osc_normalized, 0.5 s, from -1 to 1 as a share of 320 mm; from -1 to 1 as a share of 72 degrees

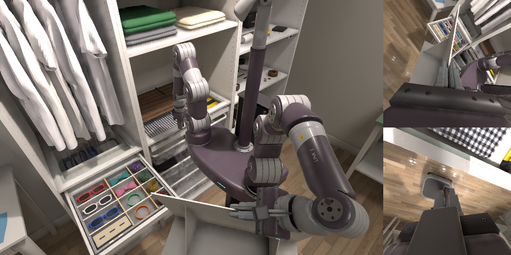R 2 -418 132, 0 -5 -100, -85 -53 3, 15. L 328 286 461, 23 -72 -65, -70 -59 40, 7. Base. Camera 581 454 959, -47 -62 -63, -78 62 -4

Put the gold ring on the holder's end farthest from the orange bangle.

[-0.367, -0.245, 0.017, -0.015, -0.009, -0.201, 0.69, -0.003, 0.000, 0.001, 0.000, 0.000, 0.000, 1.00, 0.000, 0.000, 0.000]
